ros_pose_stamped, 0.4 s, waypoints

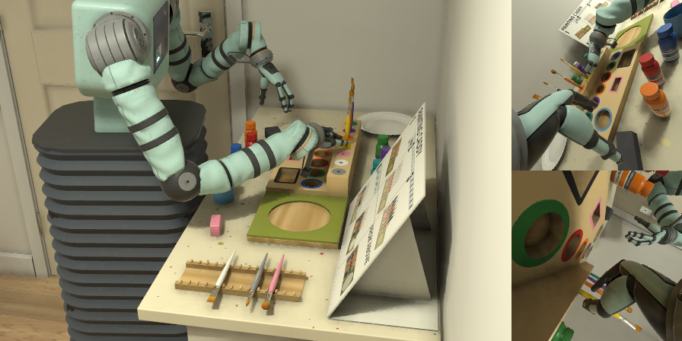R 524 13 91, 85 39 -35, -40 91 5, 9, tips 13 23 104, 13 53 105, 5 37 58. L 351 187 120, 0 0 -100, -77 63 0, 80, tips 12 7 104, 18 -85 105, 3 -85 105. Base. Camera 426 -1572 780, -7 90 -44, 100 6 -3
right_pose: {position: {x: 0.5236, y: 0.0128, z: 0.0908}, orientation: {x: -0.153, y: 0.806, z: 0.138, w: 0.555}}
right_gripper: {position: 0.0088}
right_thumb: {thumb_x: 0.0129, thumb_y: 0.0235, thumb_z: 0.1039}
right_index: {index_x: 0.0128, index_y: 0.0529, index_z: 0.1055}
right_middle: {middle_x: 0.0053, middle_y: 0.0368, middle_z: 0.0581}
left_pose: {position: {x: 0.3514, y: 0.1874, z: 0.1196}, orientation: {x: 0.428, y: -0.904, z: 0.001, w: 0.001}}
left_gripper: {position: 0.0797}
left_thumb: {thumb_x: 0.0124, thumb_y: 0.0070, thumb_z: 0.1043}
left_index: {index_x: 0.0175, index_y: -0.0854, index_z: 0.1055}
left_middle: {middle_x: 0.0031, middle_y: -0.0852, middle_z: 0.1054}
base: {forward: 0.0000, left: 0.0000, turn_left: 0.000}

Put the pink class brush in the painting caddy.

right_pose: {position: {x: 0.4793, y: -0.0941, z: 0.0990}, orientation: {x: 0.036, y: 0.866, z: 0.147, w: 0.477}}
right_gripper: {position: 0.0103}
right_thumb: {thumb_x: 0.0129, thumb_y: 0.0235, thumb_z: 0.1049}
right_index: {index_x: 0.0128, index_y: 0.0559, index_z: 0.1055}
right_middle: {middle_x: 0.0053, middle_y: 0.0368, middle_z: 0.0621}
left_pose: {position: {x: 0.3508, y: 0.1866, z: 0.1200}, orientation: {x: 0.428, y: -0.904, z: 0.000, w: 0.001}}
left_gripper: {position: 0.0792}
left_thumb: {thumb_x: 0.0125, thumb_y: 0.0069, thumb_z: 0.1044}
left_index: {index_x: 0.0175, index_y: -0.0853, index_z: 0.1056}
left_middle: {middle_x: 0.0031, middle_y: -0.0854, middle_z: 0.1054}
base: {forward: 0.0001, left: 0.0002, turn_left: 0.000}
